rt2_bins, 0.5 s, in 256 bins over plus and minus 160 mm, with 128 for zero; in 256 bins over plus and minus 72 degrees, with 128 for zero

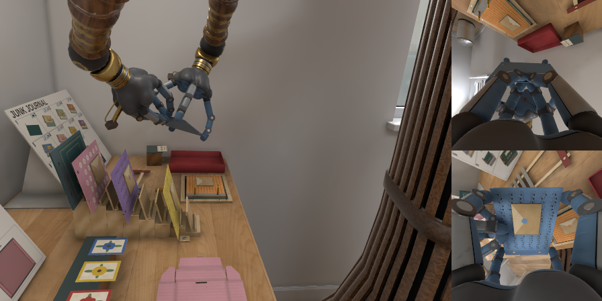R 623 -96 218, 26 50 -83, -88 -23 -41, 175, tips 0 -98 179, 97 0 179, 0 97 179, -97 0 179. L 645 -51 245, -32 -73 -60, 81 11 -57, 1, tips 0 9 178, 11 -1 178, 1 -12 178, -10 -2 178. Base. Camera 317 799 434, 15 -94 -30, -98 -18 6

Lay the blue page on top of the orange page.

0 128 128 128 128 128 128 48 128 126 129 125 126 129 126 125 129 132 128 129 128 128 128 128 128 128 253 128 148 142 154 127 146 124 106 143 106 125 143 128 128 128
